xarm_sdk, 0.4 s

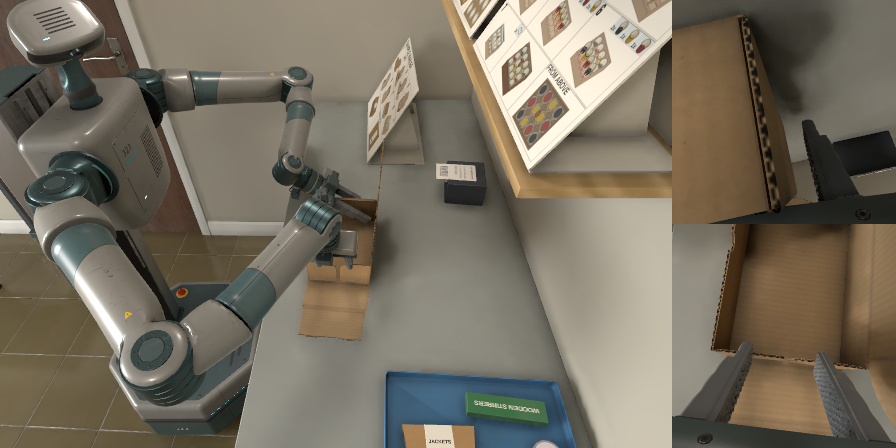R 591 -191 83, 6 41 -91, 99 -13 1, 64. L 675 46 26, 81 -5 -59, 13 99 9, 38. Base. Camera 644 -861 845, -5 72 -69, 100 2 -5
right.set_servo_cartesian([590.5, -191.2, 83.4, 179.6, -24.7, 82.4])
right.set_gripper_position(422)
left.set_servo_cartesian([674.9, 46.2, 25.8, 171.5, 53.5, 165.9])
left.set_gripper_position(255)
base.move(0.0, 0.0, 0.0)

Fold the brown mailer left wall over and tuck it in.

right.set_servo_cartesian([591.3, -191.0, 73.0, 180.0, -23.9, 82.4])
right.set_gripper_position(429)
left.set_servo_cartesian([671.5, 45.9, 44.7, 177.1, 49.8, 170.8])
left.set_gripper_position(375)
base.move(0.1, 0.0, 0.0)
